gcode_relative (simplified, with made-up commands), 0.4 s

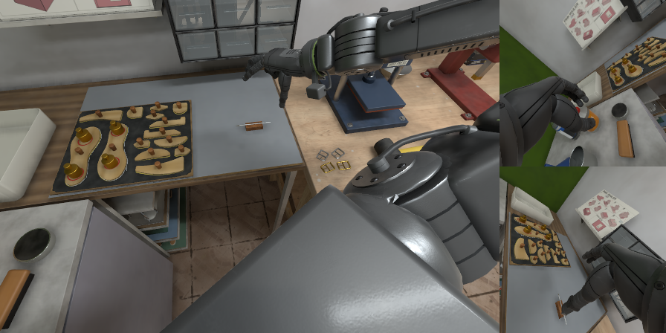R 400 -339 284, 33 9 -94, 91 24 34, 81, tips 12 -10 103, 20 89 104, 5 89 105, -8 34 56, -18 33 50. L 398 338 283, 33 -9 -94, -91 24 -34, 30, tips 13 -18 105, 20 -61 106, 6 -61 106, -8 -34 55, -18 -33 50. Base. Head -40 56. Camera 103 -46 600, 43 -36 -83, -64 -77 0

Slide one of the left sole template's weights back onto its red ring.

T1 G91 G1 X1.2 Y-1.0 Z-0.8
T2 G91 G1 X1.2 Y-0.9 Z-0.3 A0.1 B0.0 C0.0 S30.5
M100 (base) 64.4 16.1 8.3
